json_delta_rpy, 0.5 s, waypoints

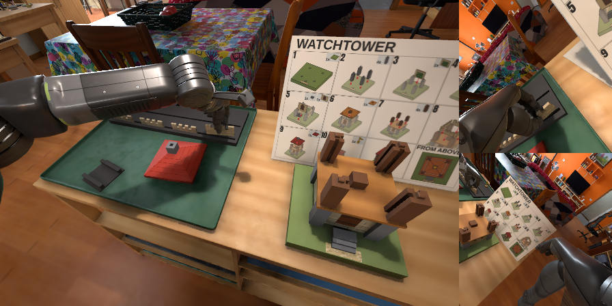R 429 -431 307, 0 0 -100, 98 22 0, 96, tips 15 -12 123, 21 106 124, 4 106 125, -13 107 122, -28 104 102. L 665 136 57, 1 8 -100, -99 13 0, 1, tips 15 -37 124, 23 -54 125, 6 -52 126, -10 -41 57, -22 -42 51. Base. Camera 250 15 421, 65 16 -74, 17 -98 -6

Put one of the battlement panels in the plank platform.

{"right": {"position": {"x": 0.2, "y": -0.4, "z": -0.3}, "thumb": {"thumb_x": -0.1, "thumb_y": 0.0, "thumb_z": 0.0}}, "left": {"position": {"x": -36.2, "y": -84.0, "z": 56.4}, "rotation": {"roll": 0.0, "pitch": 0.0, "yaw": -0.1}, "grip": 0.00, "thumb": {"thumb_x": 1.6, "thumb_y": -17.6, "thumb_z": -7.1}, "index": {"index_x": -1.6, "index_y": 8.5, "index_z": -3.3}, "middle": {"middle_x": -1.1, "middle_y": 9.9, "middle_z": -4.8}, "ring": {"ring_x": -0.1, "ring_y": -0.2, "ring_z": -0.2}, "little": {"little_x": 0.3, "little_y": 0.0, "little_z": -0.1}}, "base": {"forward": 0.0, "left": 0.2, "turn_left": 0.0}}
